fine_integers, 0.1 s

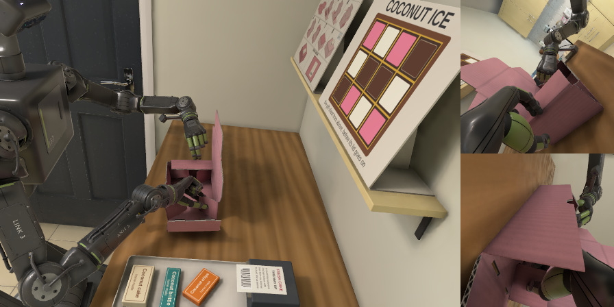R 527 -66 45, 86 1 -51, 3 100 6, 4, tips 14 29 126, 23 51 124, 6 44 122, -10 43 56, -22 42 51. L 510 145 87, 27 -46 -85, -1 88 -48, 36, tips 15 -19 125, 23 -67 124, 6 -73 125, -10 -41 66, -21 -39 60. Base. Camera 445 -849 706, 16 84 -51, 99 -13 10
52731,-6595,4501,653,21010,530,388,1439,2860,12642,2349,5064,12398,629,4431,12247,-997,4324,5608,-2203,4155,5075,50975,14537,8707,-1037,27906,-7048,3585,1507,-1893,12464,2287,-6677,12357,648,-7279,12476,-985,-4058,6570,-2147,-3885,5957,0,0,0

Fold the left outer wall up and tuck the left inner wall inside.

52696,-6427,4550,633,21014,563,41,1890,6964,10958,2057,3979,11894,448,3685,11684,-1007,4346,5602,-2141,4168,5144,50950,15412,8990,-1385,27543,-8557,5272,1497,-1888,12462,2451,-9755,12447,654,-7539,12523,-987,-4057,6486,-2125,-3881,5964,1,-18,1
